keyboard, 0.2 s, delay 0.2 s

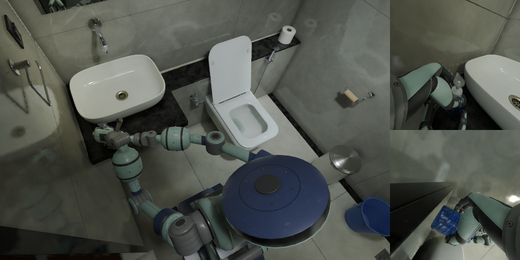R -373 1045 526, -80 13 59, -59 2 -81, 63, tips 15 9 124, 21 86 125, 4 87 126, -13 87 122. L -382 977 528, -8 76 65, 99 0 12, 26, tips 16 -27 124, 24 -64 125, 7 -72 124, -10 -40 58. Camera 1094, 5 87 48, 100 -6 0

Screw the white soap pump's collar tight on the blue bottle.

R> x14 L> a1 e14 x16 thumb 0 -1 -1
